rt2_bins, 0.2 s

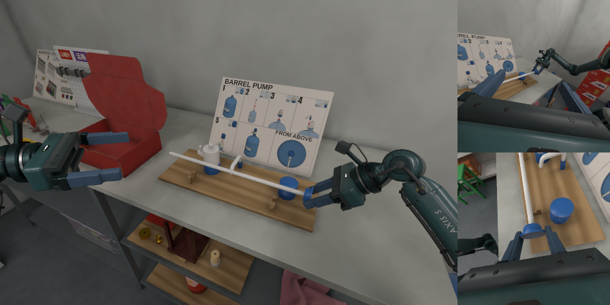R 489 -258 939, 34 61 -71, 86 -51 -3, 45. L 466 165 1121, 17 -98 -7, -99 -17 -1, 110. Base. Camera 117 -8 1353, 82 -8 -57, -10 -100 0

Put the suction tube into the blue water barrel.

0 109 120 158 137 146 113 173 128 128 128 128 128 128 0 128 128 128
